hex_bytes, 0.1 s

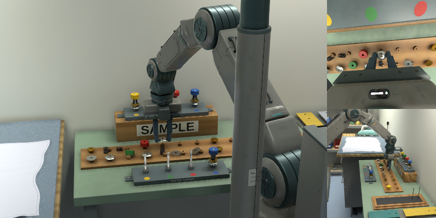R -14 748 1505, 0 100 0, 99 0 14, 28. Base. Camera 791, -1 40 92, 100 2 0

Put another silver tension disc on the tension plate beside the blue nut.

74084878B800800800FFF800800800
